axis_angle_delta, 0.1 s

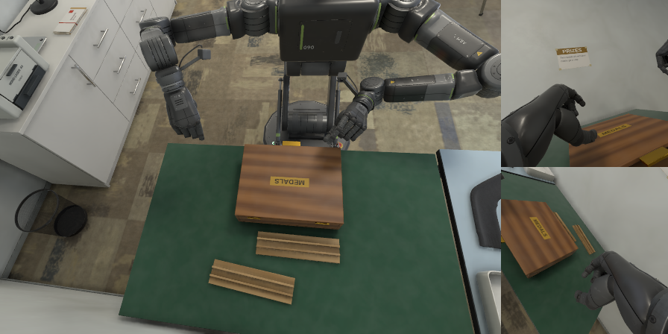R 488 -348 234, 0 0 -100, 91 42 0, 17, tips 15 24 124, 15 69 125, 6 43 74, -10 41 66, -21 39 60. L 463 22 172, 64 -61 -46, -58 0 -81, 36, tips 15 -12 125, 15 -82 125, 6 -43 74, -10 -40 66, -22 -39 59. Base. Camera 878 -87 835, -42 -15 -89, -11 99 -11

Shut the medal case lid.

done
